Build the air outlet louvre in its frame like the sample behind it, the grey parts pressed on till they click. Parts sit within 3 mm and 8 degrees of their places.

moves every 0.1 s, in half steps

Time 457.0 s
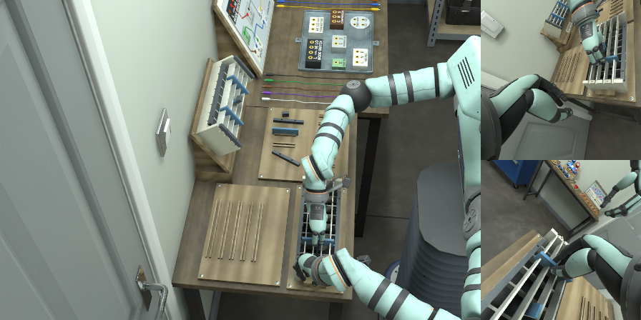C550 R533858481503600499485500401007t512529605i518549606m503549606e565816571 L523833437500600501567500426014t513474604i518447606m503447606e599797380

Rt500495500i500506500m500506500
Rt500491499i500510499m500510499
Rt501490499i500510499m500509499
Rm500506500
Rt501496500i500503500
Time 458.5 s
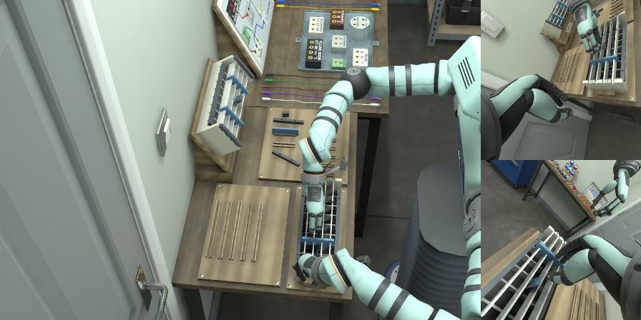C550 R532852491502600499485499401028t513519605i518560605m503560605e565812580 L523833437500600501567500426014t513474604i518447606m503447606e599797380

R486496605
R485498607
R486498605499500502500
R488498606
R488496606498498499500
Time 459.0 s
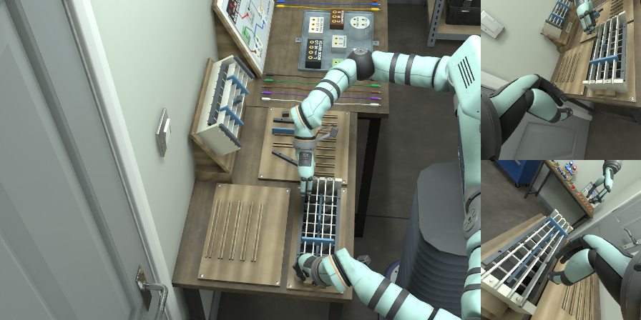C550 R527852523501600497485497401028t513519605i518560605m503560605e573814602 L523833437500600501567500426014t513474604i518447606m503447606e599797380

R486496605498498499500
R486498605
R486498605499500502500
R486498605
R486498605
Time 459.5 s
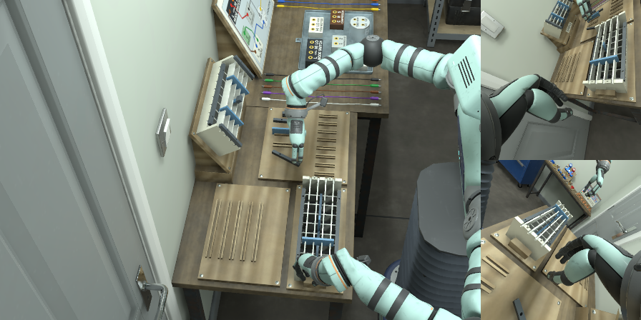C550 R523852552500600495486495401028t513519605i518560605m503560605e583815617 L523833437500600501567500426014t513474604i518447606m503447606e599797380

R487498604500500500500
R487498604
R486496605499500502500
R486498605
R487502604499500502500
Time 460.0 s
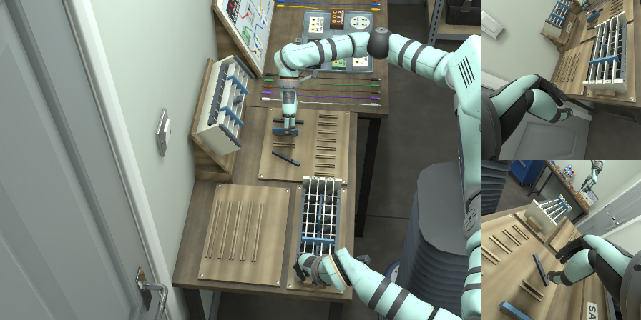C550 R519852581499600494486494401028t513519605i518560605m503560605e590814624 L523833438500600501567500426014t513474604i518447606m503447606e599797380

R487512599
R490542576500500500500e495512493
R494570551e491526486
R496570525e492532485
R501554507e493528487
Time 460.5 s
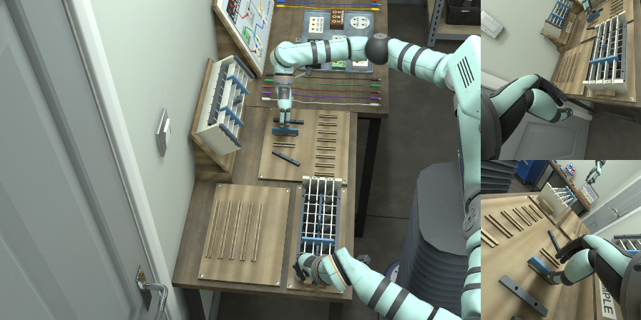C550 R516866596499600493486493401028t513519605i518560605m503560605e590819623 L523833438500600500567500426014t513474604i518447606m503447606e599797380

R503528499e496514491
hold
hold
hold
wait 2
R503496499
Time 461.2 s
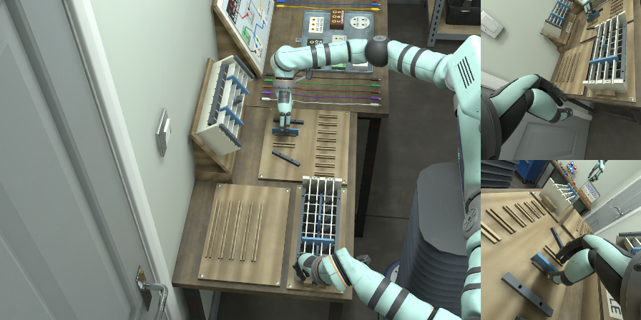C550 R517869596499600493486493401028t513519605i518560605m503560605e590821623 L523833438500600500567500426014t513474604i518447606m503447606e599797380

R504496497
hold
hold
hold
R500506500t500505500i500495500m500495500
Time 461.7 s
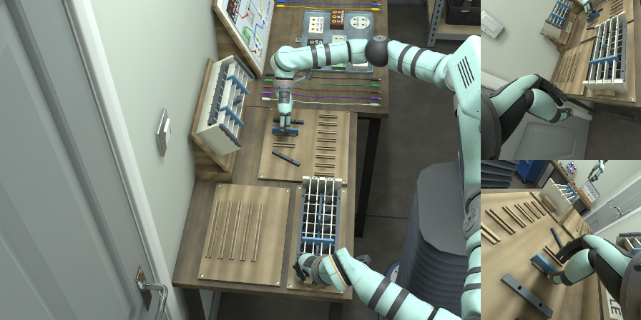C550 R517869596499600493486493401028t513519605i518560605m503560605e590821623 L523833438500600500567500426014t513474604i518447606m503447606e599797380

R500514500t501512498i500493499m501496499
R503516499t500502500i500498500m500498500
R502512501t500507498i500495499m500497499
R502506501t502519493i499486496m500492498
Rt500503499i500497499m500498499
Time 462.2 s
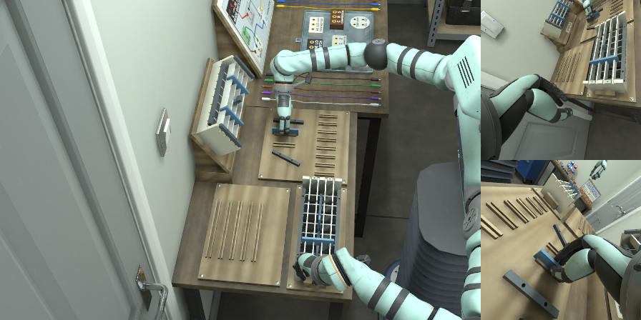C550 R516873596499600493486493401004t514534601i517549604m503552604e589823621 L523833438500600500567500426014t513474604i518447606m503447606e599797380

Rt501512496i500492497m500495498
Rt499488504i500507502m500504502
Rt499487503i500507502
Rt499485504i500508503
Rt500495501i500503501m500501500
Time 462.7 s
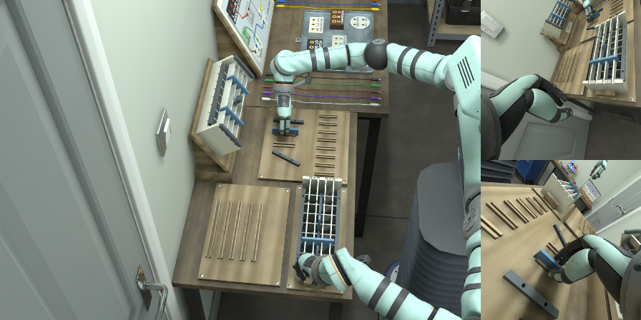C550 R516873596499600493486493401022t513521605i518556606m503555606e589823621 L523833438500600500567500426014t513474604i518447606m503447606e599797380

Rt501508500i500493500m500494500
Rt501511499i500490499m500492500
Rm500493500
hold
Rt500502500
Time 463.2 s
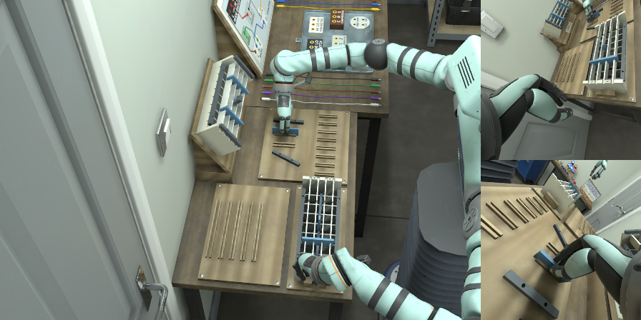C550 R516873596499600493486493401005t514530605i518547605m503548606e589823621 L523833438500600500567500426014t513474604i518447606m503447606e599797380

Rt500503500
Rt499504500i500499500m500498499
Rt499505499i500498500
Rt499506498i500497499m501497498
Ri500496499m501496498
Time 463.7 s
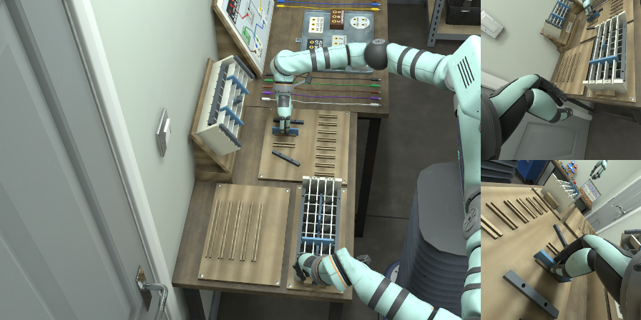C550 R516873596499600493486493401003t513532605i518547606m504547605e589823621 L523833438500600500567500426014t513474604i518447606m503447606e599797380

Rt499505497
Ri500496498m500496498
hold
R504492500
R504472500
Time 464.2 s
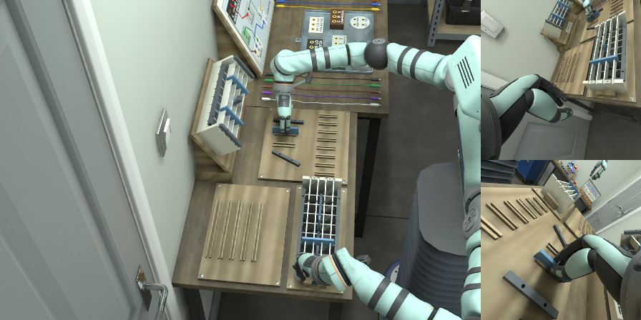C550 R516873596499600493486493401002t513531604i518546605m504546605e589823622 L523833438500600500567500426014t513474604i518447606m503447606e599797380

R502446501
R503418499
R506402492
R513410466
R519430438
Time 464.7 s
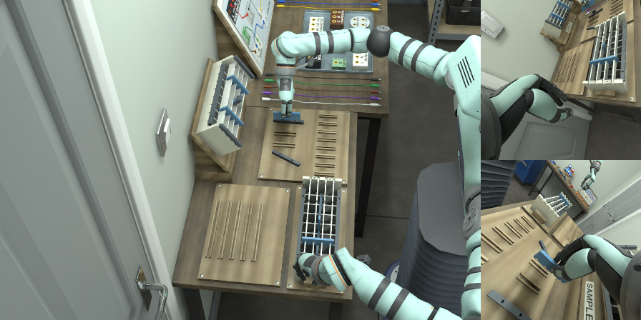C550 R518850591499600494486494401002t513531604i518546605m504546605e591813625 L523833438500600500567500426014t513474604i518447606m503447606e599797380

R525460416 L503498499
R527484404e499500497
R528496398e493504492
R529498396e487504486
R531500397
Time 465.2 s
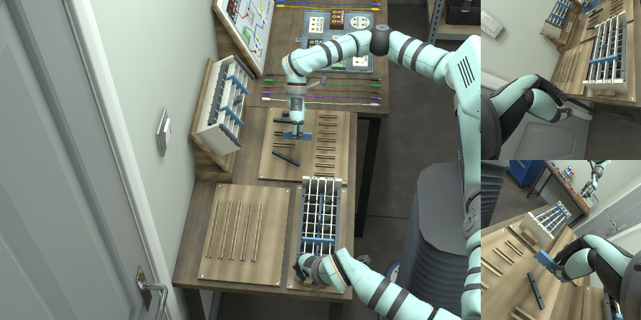C550 R525847563499600494486494401002t513531604i518546605m504546605e590812625 L523833437500600500567500426014t513474604i518447606m503447606e599797380

R530498398
R530498398
R531498397
R528498398
R528498398
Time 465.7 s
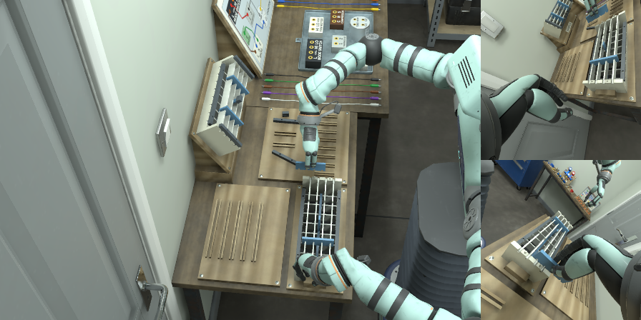C550 R532847534499600494486494401002t513531604i518546605m504546605e582813616 L523834437500600500567500426014t513474604i518447606m503447606e599797380

R529500400
R529504405
R523516429
R515526458
R509518482
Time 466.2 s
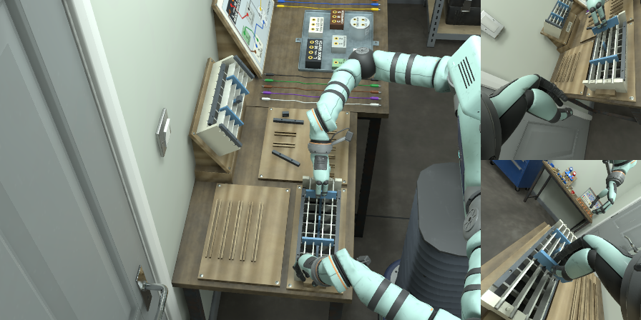C550 R537852515499600494486494401002t513531604i518546605m504546605e574816604 L523834437500600500567500426014t513474604i518447606m503447606e599797380

hold
hold
hold
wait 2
R501498503
hold
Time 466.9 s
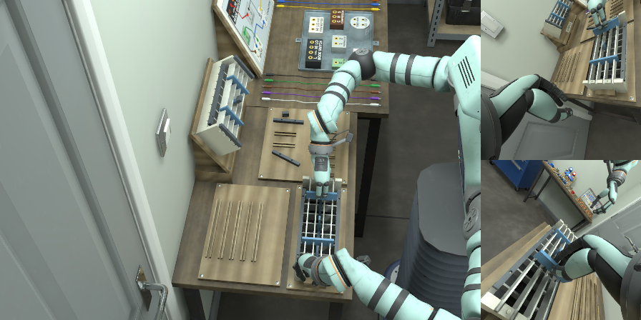C550 R537852515499600493486493401002t513531604i518546605m504546605e574816604 L523834437500600501567500426014t513474604i518447606m503447606e599797380

R503498504
hold
hold
hold
R501498498502500501500
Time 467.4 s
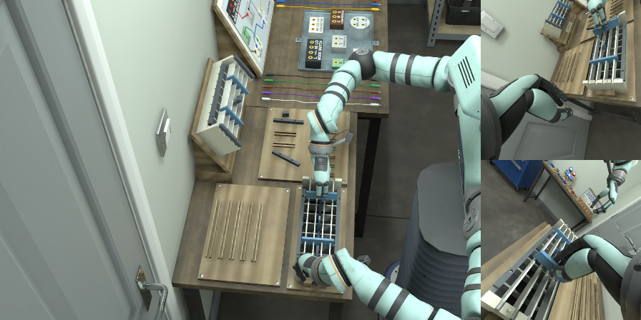C550 R537853515499600494486494401002t513531604i518546605m504546605e575816604 L523834437500600501567500426014t513474604i518447606m503447606e599797380

R501500498506500501500
R502500496507502499500
R502500496506502501500
R501500498
R502502501502500501500
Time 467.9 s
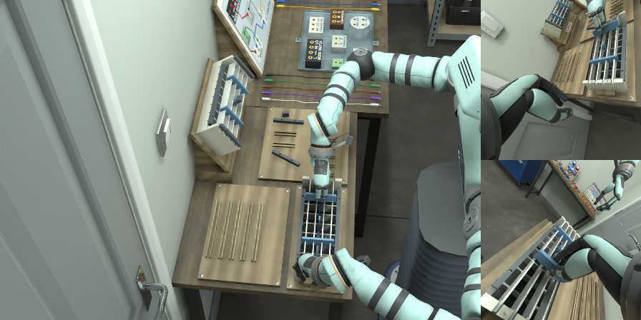C550 R537854514499600499485498401002t513531604i518546605m504546605e573815602 L523834437500600501567500426014t513474604i518447606m503447606e599797380

hold
hold
hold
R504498502501500498500
hold
R502498501
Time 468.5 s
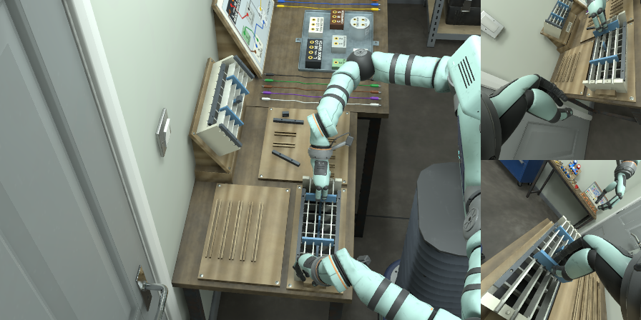C550 R537854514500600499485499401002t513531604i518546605m504546605e573815602 L523834437500600501567500426014t513474604i518447606m503447606e599797380

R502500501
R504502502
R504502502
R501502503
R501502503
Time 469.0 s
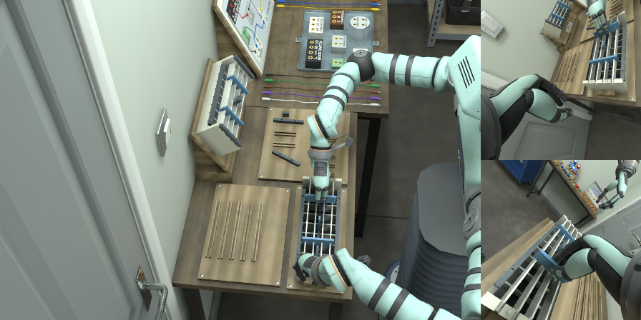C550 R537855514500600499485499401002t513531604i518546605m504546605e573815602 L523834437500600501567500426014t513474604i518447606m503447606e599797380

R502502501
hold
R504500502
R504500502
R502500501
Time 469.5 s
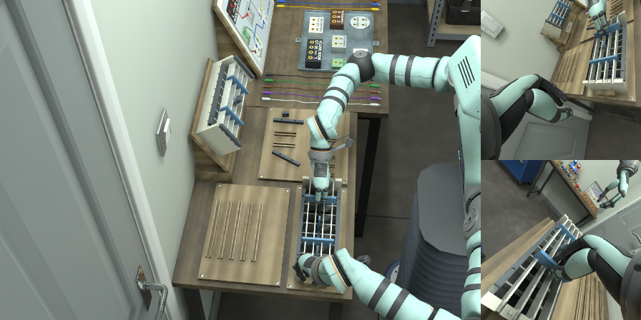C550 R537856514500600499485499401002t513531604i518546605m504546605e573816602 L523834437500600501567500426014t513474604i518447606m503447606e599797380

R502500501
hold
hold
hold
R504500502
R504502502
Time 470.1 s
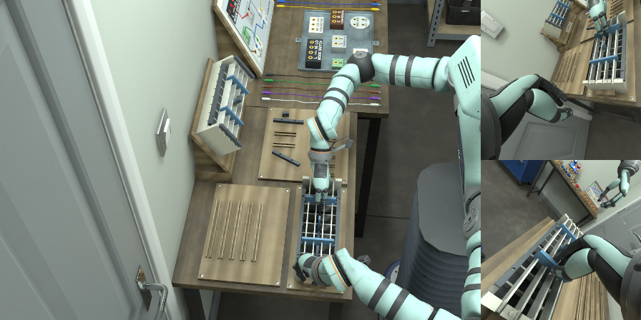C550 R537857514500600499485499401002t513531604i518546605m504546605e573817602 L523834437500600501567500426014t513474604i518447606m503447606e599797380

R504504502
R502504501
R502502501
R502502501
hold
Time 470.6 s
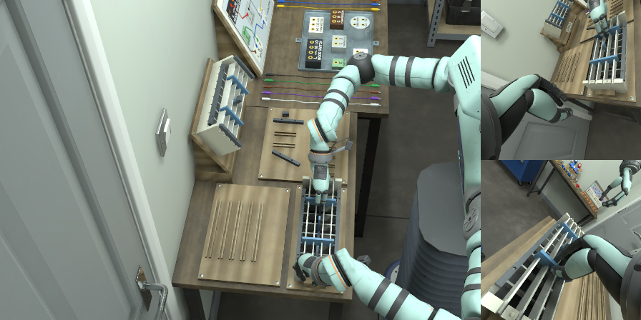C550 R537859514500600499485499401002t513531604i518546605m504546605e573818602 L523834437500600501567500426014t513474604i518447606m503447606e599797380

hold
hold
hold
hold
Rt499501500i500501500m500500501
Rt501500500i500499500m500499500
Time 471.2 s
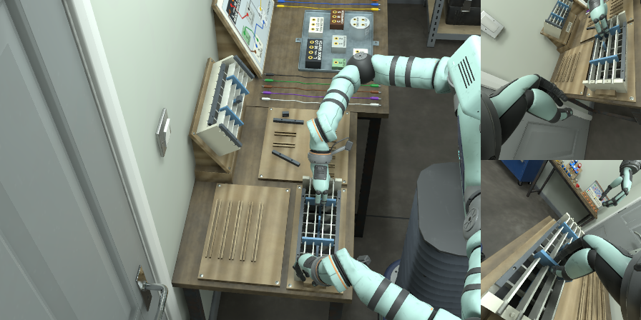C550 R537859514500600499485499401003t513531604i518546605m504546605e573818602 L523834437500600501567500426014t513474604i518447606m503447606e599797380

Rt500499500i500501500m500501500
Rt500498500i500501500m500502499
Rt500498500i500503500
Rt500497500i500503500m500503500
Rt500492500i500509500m500509500
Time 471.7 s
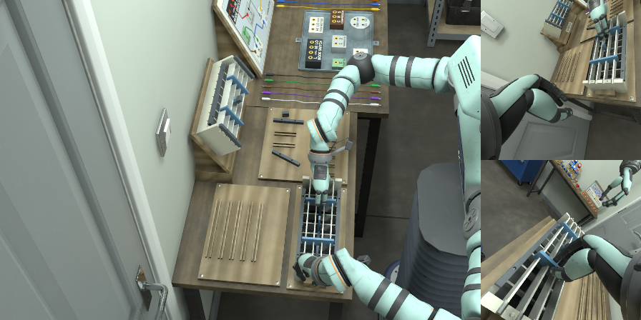C550 R537859514500600499485499401009t513528604i518549605m504549605e573818602 L523834437500600501567500426014t513474604i518447606m503447606e599797380

Rt500491500i500510500m500510500
Rm500509500
hold
hold
hold
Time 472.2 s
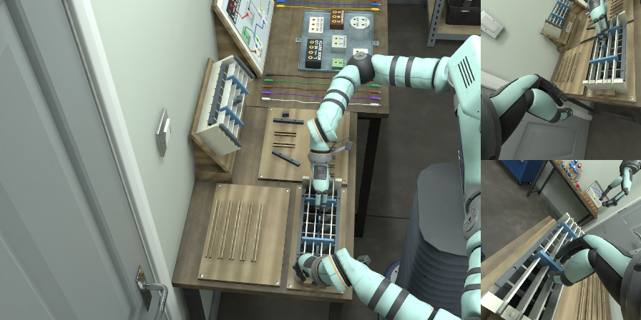C550 R537859514500600499485499401027t513520604i518559605m504560605e573818602 L523834437500600501567500426014t513474604i518447606m503447606e599797380

R504496502
R504492502i499501500
R504484502
R502476501
R499472511
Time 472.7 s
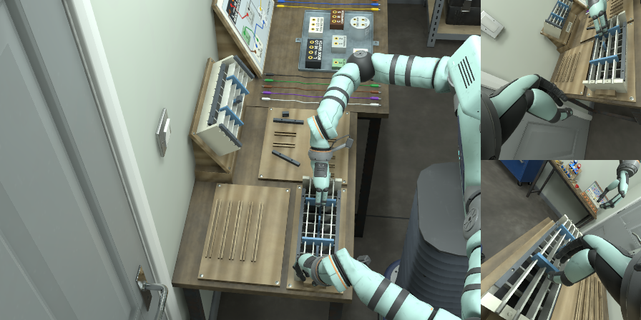C550 R537855514500600499485499401028t513519604i517560605m504560605e573816602 L523834437500600501567500426014t513474604i518447606m503447606e599797380

R493472526499504502500
R483478550497512501500
R473486574498518499500
R467492589497522501500
R466496595497524501500
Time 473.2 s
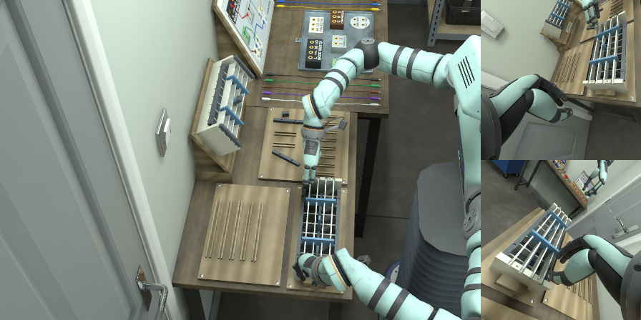C550 R530852532499600497470497405028t513519604i517560605m504560605e579813612 L523834437500600501567500426014t513474604i518447606m503447606e599797380

R465496594499524502500
R465498594499524502500
R465498594497524501500
R465498594498524499500
R467506591500522500500
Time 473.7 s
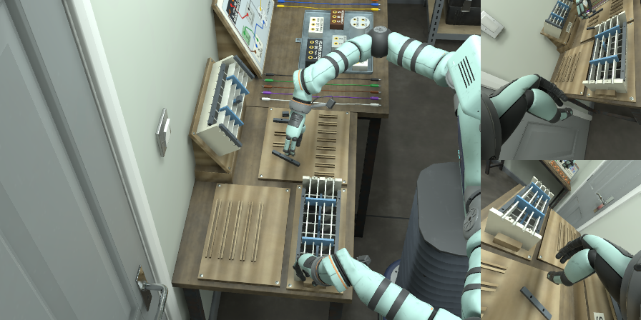C550 R520852558498600496449495414028t513519604i517560605m504560605e589812624 L523833437500600501567500426014t513474604i518447606m503447606e599797380

R468524583499520502500e522506518
R476550564499516502500
R489576535502510501500
R497580514502504501500
R501564503
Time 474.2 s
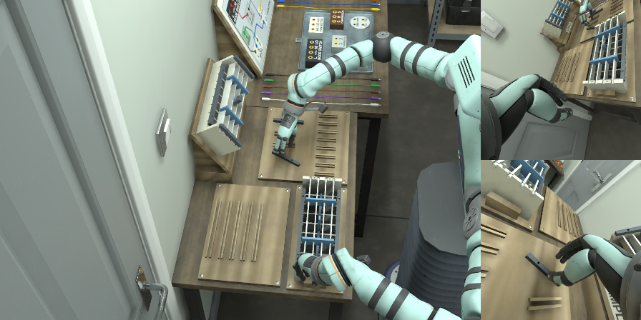C550 R515869570497600496441495419028t513519604i517560605m504560605e593819626 L523834438500600500567500426014t513474604i518447606m503447606e599797380

R503538499
R503514499
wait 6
R503496499
hold
hold
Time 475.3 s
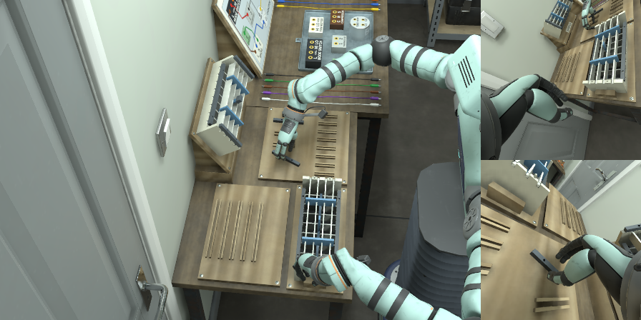C550 R515873569497600496441495419028t513519604i517560605m504560605e593822625 L523833437500600500567500426014t513474604i518447606m503447606e599797380

R502506501500502500500t500502500i500499500m500498500
R504516500t500504500m500499500
R504516500498502499500t502518496i500489498m500495499
R503512499t500502500i500497500m500498500
R503506499t501512496i500492498m500495499
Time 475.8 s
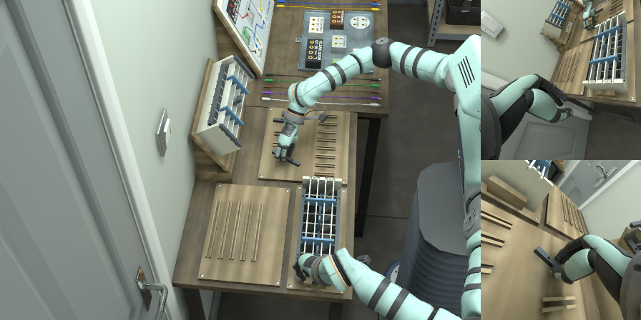C550 R516877569497600495440495420013t514529603i517553604m504556604e594824624 L523833438500600500567500426014t513474604i518447606m503447606e599797380

Rt499493502i500503501m500500501
hold
R502496501
Rt500504501i500493501m500493501
Rm500492500
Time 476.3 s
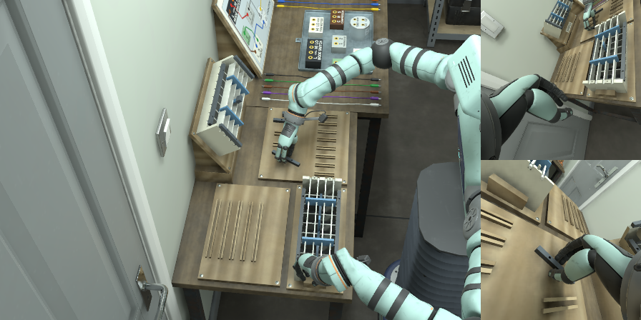C550 R516877569497600495440495420018t513524605i517555605m504555606e594825624 L523833437500600500567500426014t513474604i518447606m503447606e599797380

Rt501509500
Rt501509499
Rm500498499
Rt501509497i501497498m499496499
Rt500508497i501495498m499495499
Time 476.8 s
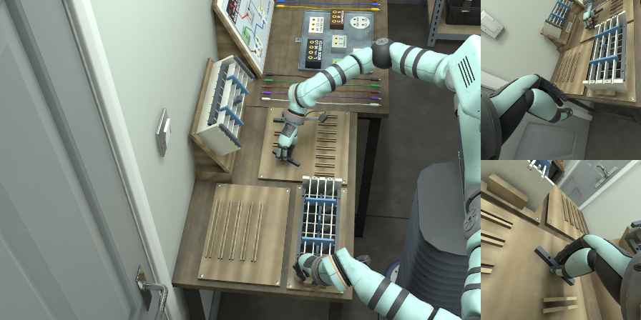C550 R516877569497600496440495420006t513531605i518550606m503550606e594825624 L523833437500600500567500426014t513474604i518447606m503447606e599797380

Rt500508496i501493496m500493498
Ri500492496m501493497
Rt499508495i499491496m501493496
hold
hold
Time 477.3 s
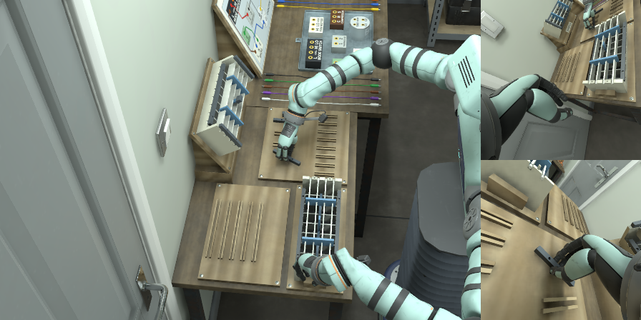C550 R516877569497600496440495420005t513528604i519546604m503546604e594825624 L523833437500600500567500426014t513474604i518447606m503447606e599797380

hold
R502472501
R502444501
R503418499
R505402494
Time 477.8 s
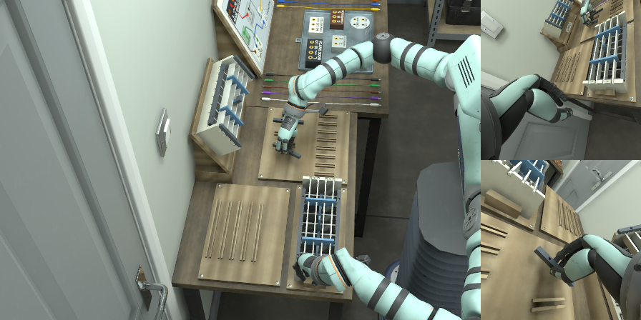C550 R516866569497600496440495420005t513528603i519546604m503546604e593819626 L523833438500600500567500426014t513474604i518447606m503447606e599797380

R507406470500496500500
R510424442500492500500
R514454417500488500500e463478472
R515482402500486500500
R516494396500486500500
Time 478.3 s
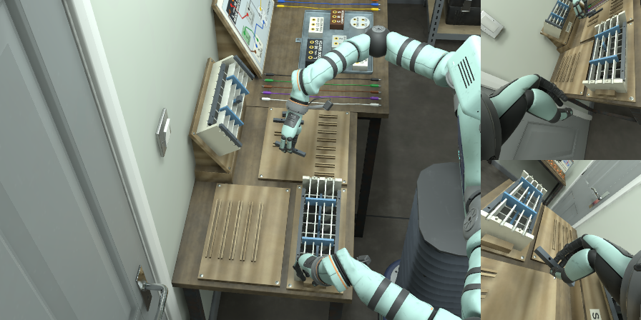C550 R518850552497600496447495416005t513528603i519546604m503546604e586811621 L523834437500600500567500426014t513474604i518447606m503447606e599797380

R518498395500486500500
R520498396498484499500
R518496396497484501500
R518496396499486502500
R518498396500486500500
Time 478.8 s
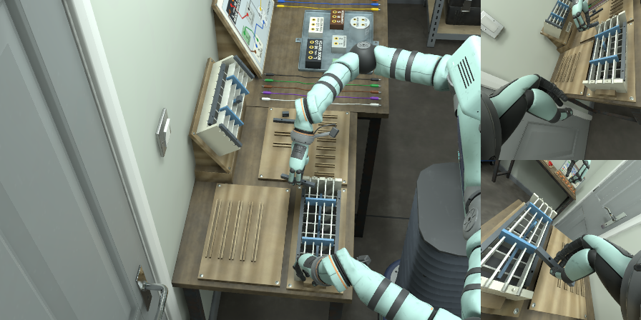C550 R522851522498600496459495409005t513528603i519546604m503546604e574812605 L523834437500600500567500426014t513474604i518447606m503447606e599797380

R518496396499486502500
R518496396499486502500
R517496398498486499500
R517496398497486501500
R518496396499486502500
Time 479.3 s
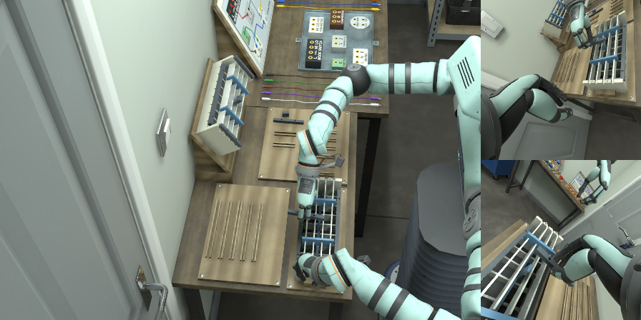C550 R526850492499600495472495404005t513528603i519546604m503546604e566813582 L523834437500600500567500426014t513474604i518447606m503447606e599797380

R518496396499486502500
R517498398499486502500
R517502403499486502500
R514512426499490502500
R509520453497494501500
